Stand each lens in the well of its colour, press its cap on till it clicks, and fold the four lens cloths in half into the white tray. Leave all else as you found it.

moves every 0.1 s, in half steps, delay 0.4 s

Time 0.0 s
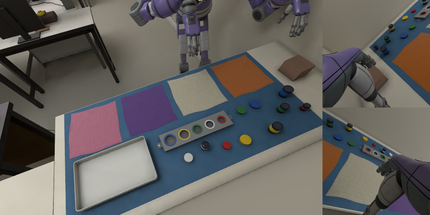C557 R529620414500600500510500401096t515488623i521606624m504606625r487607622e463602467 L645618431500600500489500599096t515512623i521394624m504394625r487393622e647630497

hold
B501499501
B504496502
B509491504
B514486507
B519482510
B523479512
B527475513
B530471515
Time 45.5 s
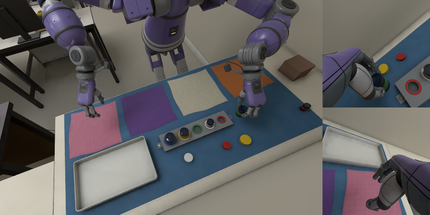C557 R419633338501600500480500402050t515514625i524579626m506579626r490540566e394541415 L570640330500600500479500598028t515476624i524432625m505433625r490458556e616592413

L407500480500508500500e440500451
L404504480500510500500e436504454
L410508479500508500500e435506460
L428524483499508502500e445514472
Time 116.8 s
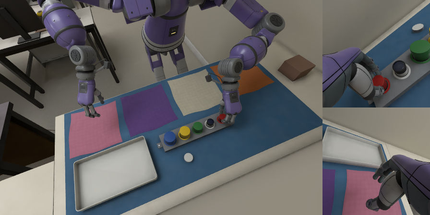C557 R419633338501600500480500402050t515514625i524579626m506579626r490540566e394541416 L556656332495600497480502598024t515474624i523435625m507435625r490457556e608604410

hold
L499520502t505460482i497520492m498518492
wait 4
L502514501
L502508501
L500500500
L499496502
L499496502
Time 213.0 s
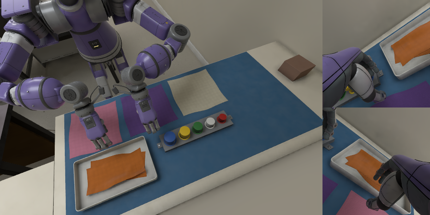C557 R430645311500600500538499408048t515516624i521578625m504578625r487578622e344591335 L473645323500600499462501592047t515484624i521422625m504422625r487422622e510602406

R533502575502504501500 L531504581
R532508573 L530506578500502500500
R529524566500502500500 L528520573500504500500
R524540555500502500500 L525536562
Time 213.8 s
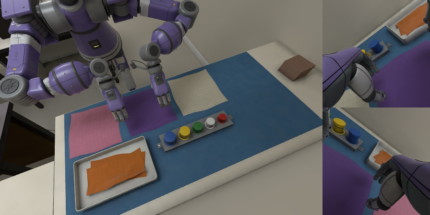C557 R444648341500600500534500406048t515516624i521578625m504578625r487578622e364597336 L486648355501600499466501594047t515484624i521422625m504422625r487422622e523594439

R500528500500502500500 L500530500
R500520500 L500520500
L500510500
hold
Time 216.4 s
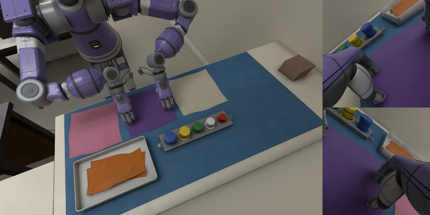C557 R446664346500600500532500405047t515516625i520578625m504578625r487578622e369606340 L488664361500600500468501595047t514485624i521422625m504423625r487422622e522597445

Rt500507499i500496500r500494500 Li500504500r500505500
Rt500507499i500496500m500499500r500494500 Lt501494500i500504500r500505500
R498508499t500507499i500496500r500494500 Lt500494500i500504500r500505500
Ri500495500r500494500 L500506500t500498500i500505500r500505500
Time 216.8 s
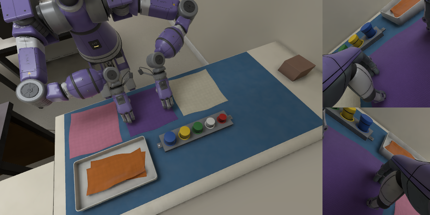C557 R446664346500600500532500405043t515517625i520573625m504577625r487573622e369606340 L488664361500600499468501595043t515484625i521427625m504424625r487427622e522597444

Rt500504500i500495500r500494500 Li500505500r500505500
Rt500504500i500494500r500494500 Li500505500r500505500
Rt500504500i500499499r500494500 L500504500i500506500m499500500r500505500
Rt500504500i500500499r500494500 L499506502i500507499r500506500
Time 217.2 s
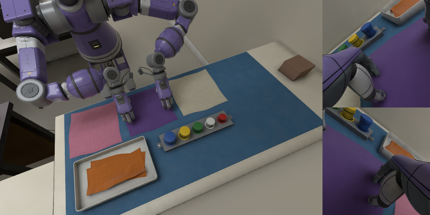C557 R446664346500600500532500405034t515523624i521568625m504577625r487564622e369606340 L488664361500600500468500595040t514483625i521432625m504423625r487434622e522596445

R498508504t500504500r500494500 Li500508499r500506500
Rt500504500r500494500 Lt501494499i500505499m500501500r500494500
Rt500504500i500501500r500494499 Lt501490498i500507498m500503499
Rt500505500m501500500 Lt501486497i500509497m500504499r500493500
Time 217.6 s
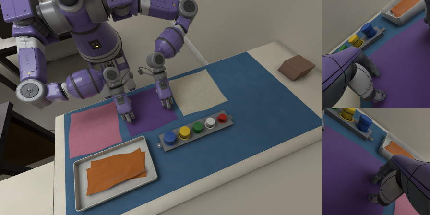C557 R446664345501600500532500405029t515528624i521567626m504577625r487556622e369606340 L488664361500600499468501595039t514483625i521434626m504424625r487441622e522596444

Rt500505500 L501508503m500504499r500499500
R498506499t500506499 Lt500494499i500507498
R501500498i500498500m500498500r500521500 L500500500500500500500t499503502i500498501m500503501r500506500
Rt501509497i499495499m500496499r500520500 Lt499503502m500503501
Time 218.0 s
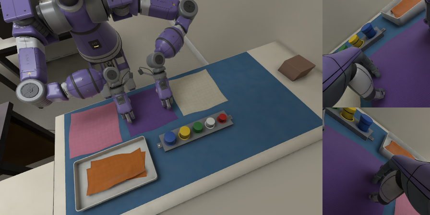C557 R446664346500600501532500405027t515530625i521567625m503578625r487549622e369606340 L488664360500600499468501595031t515477624i521437626m504425625r487439622e522597445

Rt501511497i499494499 Lt499501502m500503501r500506500
Rt501508497m500497499r501505500 Lt500497501m500505500r500506500
Rm500498500 Lt500496500m500505500r500506500
Ri500498499 Lt500495500m500505500r500506500
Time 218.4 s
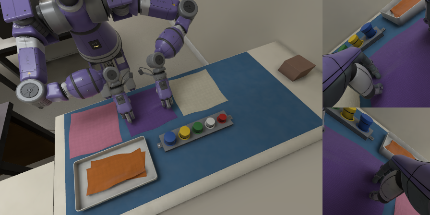C557 R446664346500600501532501405024t515534625i521568625m504578625r487551621e369606340 L488664360500600499468501595018t516468622i521441625m504429624r487439622e522597445

Ri500499500r500499500 Lt500494500m500505500r500506499
Rt499493504i501500502m500498501r500496500 Lm500506500
Ri501500502m500497501 Lt500494500m500506500
Rt499496503i500498501m500496501r500495500 Lt500493500m500506500
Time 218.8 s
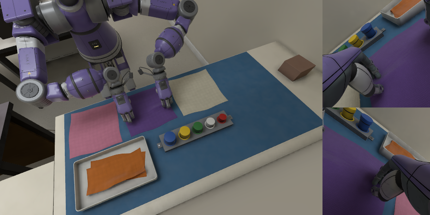C557 R446664346500600501532501405009t516544621i520562624m504574624r488567621e369606340 L488664361500600499468501595018t515469625i521439626m504433625r487447622e522597445

Rt500502501i500494500m500495500r500495500 Lt500492500m500506500
Rt500505500i500494500m500495500r500495500 Lt500490499m500506500
R500498500t500506500i500494500m500494500r500495500 L503502499t500493499m500506500
R500492500t500506500i500494500m500495500r500495500 L503494499t501496498m500507499
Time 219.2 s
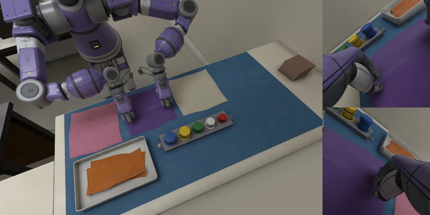C557 R446664346500600501532501405013t515539624i521562626m504572625r488564621e369606340 L488664361500600499468501595011t515465625i521439626m504439626r487452621e522597445

R500484500i500494499m500494499r500495500 L502486501m500508499
R500478500t500504499i500492498m500494500r500495500 L500480500m501508499
R500480500m500495500r500495500 L498480499t500495498i500503499m501502498r500497500
R500488500m500495500r500495500 Lt500490497i500505498m501502497
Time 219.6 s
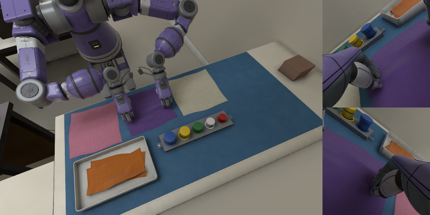C557 R446664346500600501532501405004t515542625i521556626m504566626r488558621e369606340 L488664360500600499468501595004t514460626i521439626m504443627r487453621e522596445

Rm500495500r500495500 L500496500t500486496i500507498m500503497
Rt501500499i499499499m500495500r500501500
Rm500495500 Lm500505498
Rt501500499i499500500m500499500r500504500 Lt500491497i500504499m501504498r500499501
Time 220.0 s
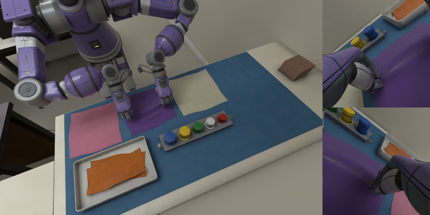C557 R446660346500600501532501405000t514543626i522552626m504559626r488551622e369604339 L488660361500600499468501595000t516459625i521439625m504450627r487452621e523595445

Rt500486502i501514503m499515503r499517504 L501500498t499509502i500490503m500488503r499484504
R501500498t500462502i502538503m499538504r499534505 Lt498538503i500470503m500467503r498466505
R502500496t500450498i500543500m500548500r499546501 L501500498t499555499i500459500m500449499r499453501
R502500496498500499500t501460495i499538495m501534497r501535498 L501500498t500546496i500464496r501465498
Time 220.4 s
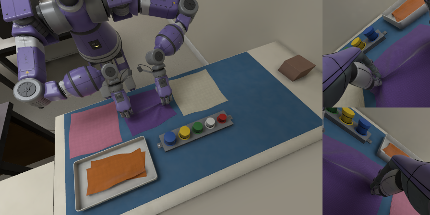C557 R446660346500600501532501405000t514542625i521552626m504553626r488550622e369604339 L488660361500600499468501595000t516456624i521441625m503447626r487450621e523595445

R500500496t501479495m501520495 L502498496m500477496r503481497
R500500496t500492498m500508498r501511497 L500498496502500501500m500493498r502489497
R501500494 L500500496
R503498495498500499500 L500500496
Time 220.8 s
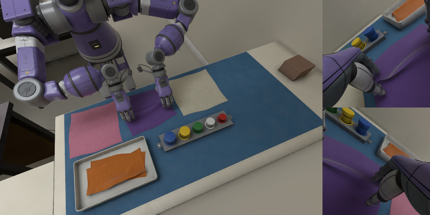C557 R446660346500600501532501405044t514518628i523577629m503578630r486575627e369604339 L488660360500600499468501595038t515477628i521422629m504426630r486426626e523595445

R501498494 L500500496
R501500494 L501498494
R502500492
R504500493498500499500 L503500495502500501500
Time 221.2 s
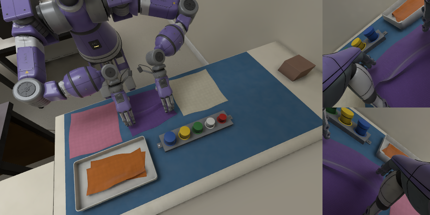C557 R446660345500600500532500405096t515488623i521601626m504606625r487604623e369603339 L488660360500600500468500595096t515511623i521394624m504394625r488396623e523595444

R504500493
R502500492 L503500495
R502500492 L500502496
R501500494498498499500 L500502496
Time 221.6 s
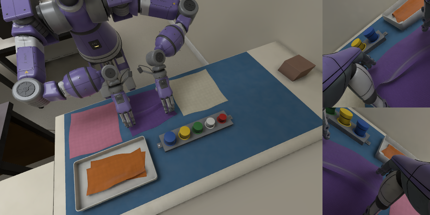C557 R447659343500600499532499405096t515488623i521601626m504607625r487606622e369603339 L488659359500600500468500595096t515512623i521394624m504394625r488393622e523595444

R501502494 L501504498
R501502494 L501504498503500499500
R503502495498500499500 L501506498
R503504495 L501506498
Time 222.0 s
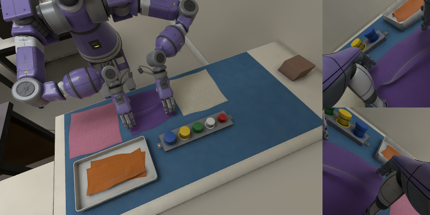C557 R447659341501600499532498405096t515488623i521601626m504607625r487606622e368603339 L489659358499600501468499595096t515512623i521394624m504394625r488393622e523596443

R502506496 L501506498
R502506496 L500504500
R501506498497500501500 L500504500
R500508500 L500506500502500501500
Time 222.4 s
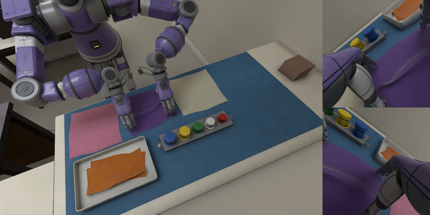C557 R448660340501600497533497406096t515488623i521601626m504607625r487606622e368603339 L489660357500600502468498595096t515512623i521394624m504394625r488393622e522596442

R500508500
R498506499 L500504500
R500504500
R500504500498500499500 L500502500
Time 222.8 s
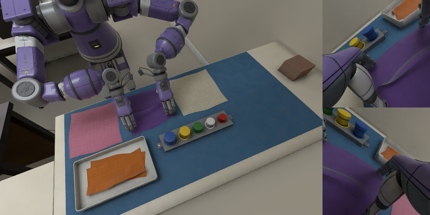C557 R448661339501600497533496406096t515488623i521601626m504607625r487606622e368603339 L489661357500600502468498595096t515512623i521394624m504394625r488393622e522597442

L500502500
hold
hold
hold
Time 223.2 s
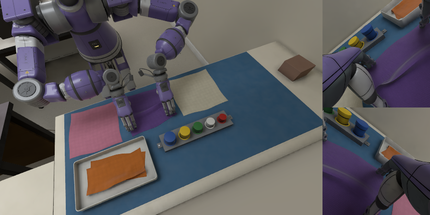C557 R448662339501600496533496406096t515488623i521601626m504607625r487606622e368604339 L489662357499600503468497595096t515512623i521394624m504394625r488393622e522597441

hold
L500502500
L500504500
L500504500
L500504500
L500504500
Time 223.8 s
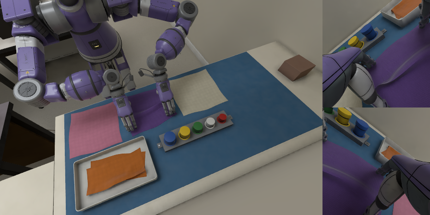C557 R448662339502600495533495406096t515488623i521601626m504607625r487606622e369604339 L489662357499600503468497595096t515512623i521394624m504394625r488393622e522597441

L500504500
L500504500
L500504500
L500504500
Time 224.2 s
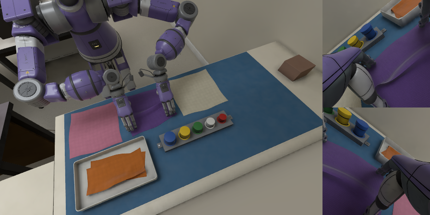C557 R448662339502600495533495406096t515488623i521601626m504607625r487606622e369604339 L489663357499600503468497595096t515512623i521394624m504394625r488393622e522598441

L500504500
hold
hold
hold
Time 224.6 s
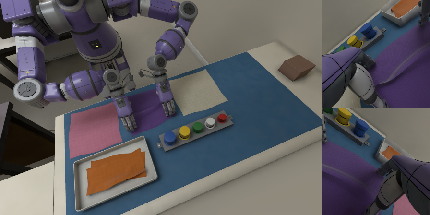C557 R448662339502600495533495406096t515488623i521601626m504607625r487606622e369604339 L489664357500600502468498595096t515512623i521394624m504394625r488393622e522598441

L502504496m501499501
L504504493
L504504488
L504504488m500496500
L504504488m500494499
L503504490m500492499
L503504495m500491499
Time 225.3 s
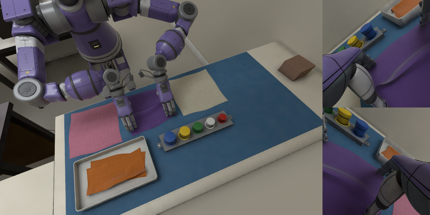C557 R448662339502600495533495406096t515488623i521601626m504607625r487606622e369604339 L489664356500600502468498595096t515512623i521394624m504396626r488393622e522598441

Lm500492499
Lm500492499
hold
hold
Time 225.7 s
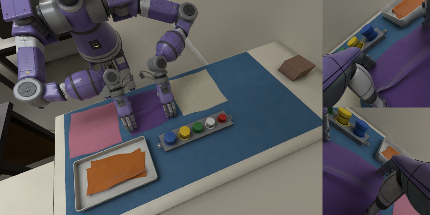C557 R448662339502600495533495406096t515488623i521601626m504607625r487606622e369604339 L490664354500600502468498595096t515512623i521394624m504397626r488393622e522599440

hold
Lm500498499
R498502504 L500502500498498499500
R495506513 L500504500490498497500m499500500
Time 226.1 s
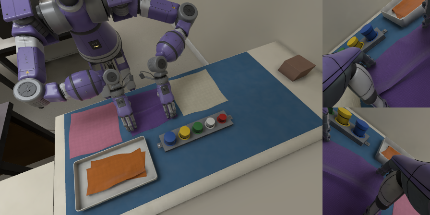C557 R448662339502600495533495406096t515488623i521601626m504607625r487606622e369604339 L490664354500600502468498595096t515512623i521394624m504391625r488393622e522599440

R495506515 L499502502488500496500m500501500
Lm500503501
Lm500503501
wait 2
R500500500 Lm500501500
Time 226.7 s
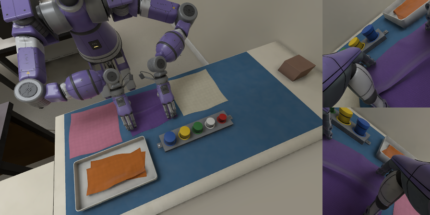C557 R447663341502600495533495406096t515488623i521601626m504607625r487606622e368605339 L490664354501600498467502594096t515512623i521394624m504390625r488393622e522599441

hold
R500502500 Lt499501500
L500502500t499501499
R500504500 Lt499500499
R500504500 L500504500
R500506500 Lt500498500
Lt500497501
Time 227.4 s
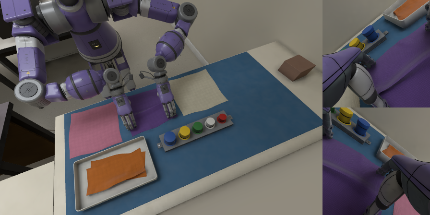C557 R447663341502600495533495406096t515488623i521601626m504607625r487606622e368605339 L490664354501600497467504594096t515512623i521394624m504394625r488393622e522599441

R500506500 Lt500495502
Lt500494502
R500504500
Lt501495501
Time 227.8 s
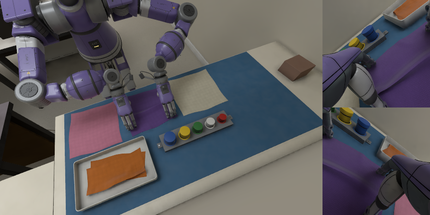C557 R447664341502600495533495406096t515487623i521601626m504607625r487606622e368605340 L490665354501600497467504594096t515513622i521394624m504394625r488393622e521599441

L500504500498500499500t501497500
Rt501501501
hold
hold
L502502496
